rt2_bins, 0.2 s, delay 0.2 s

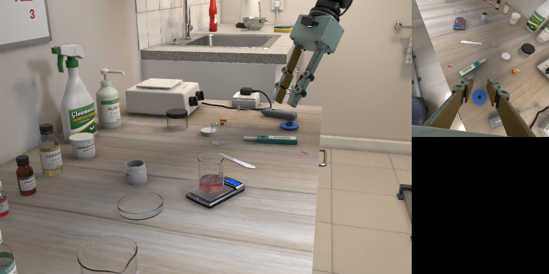R 731 -149 108, 33 43 -84, 80 -60 1, 43. Camera 639 1021 404, 26 -90 -34, -96 -27 -1

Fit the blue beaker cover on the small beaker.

0 126 125 114 128 128 118 193
